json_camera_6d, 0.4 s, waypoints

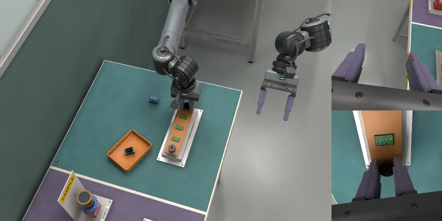R 76 -19 1461, 8 52 85, -97 -15 19, 24. L 318 8 1223, -19 96 20, -94 -24 23, 68. Base. Camera 1302, -8 -53 -85
{"right": {"position": [0.076, -0.019, 1.461], "rotation": [-0.229, 0.840, -0.492, -0.970, -0.155, 0.189], "gripper": 0.024}, "left": {"position": [0.318, 0.008, 1.223], "rotation": [-0.266, 0.145, -0.953, -0.945, -0.235, 0.228], "gripper": 0.068}, "base": [0.000, 0.000, 0.000]}

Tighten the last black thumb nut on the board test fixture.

{"right": {"position": [0.076, -0.019, 1.461], "rotation": [-0.571, 0.721, -0.392, -0.818, -0.455, 0.353], "gripper": 0.014}, "left": {"position": [0.318, 0.008, 1.223], "rotation": [-0.266, 0.145, -0.953, -0.945, -0.235, 0.228], "gripper": 0.068}, "base": [0.000, 0.000, 0.000]}
